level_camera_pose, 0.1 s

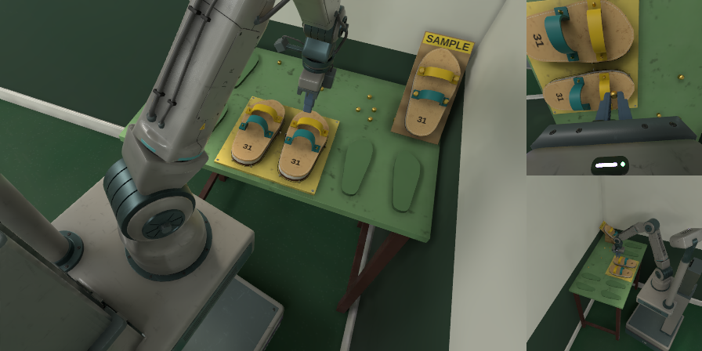R 134 607 647, 0 100 1, 35 -1 94, 11. Base. Camera 700, 3 82 58, 100 -3 0
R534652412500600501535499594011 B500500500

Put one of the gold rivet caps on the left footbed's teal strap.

R521652405500600500535500594000
